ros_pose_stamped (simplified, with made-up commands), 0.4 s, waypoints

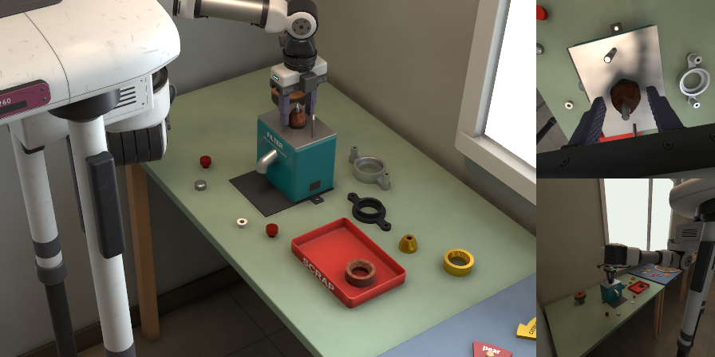R 688 156 177, 0 0 -100, 100 -1 0, 54. Base. Camera -245 -1120 1212, 44 66 -61, 83 -55 2
pose: {position: {x: 0.6881, y: 0.1563, z: 0.1769}, orientation: {x: -0.709, y: -0.705, z: -0.001, w: 0.002}}
gripper: {position: 0.0536}
base: {forward: 0.0000, left: 0.0000, turn_left: 0.000}

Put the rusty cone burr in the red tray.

pose: {position: {x: 0.6880, y: 0.1562, z: 0.1733}, orientation: {x: -0.709, y: -0.705, z: -0.001, w: 0.002}}
gripper: {position: 0.0081}
base: {forward: 0.0000, left: -0.0001, turn_left: 0.000}
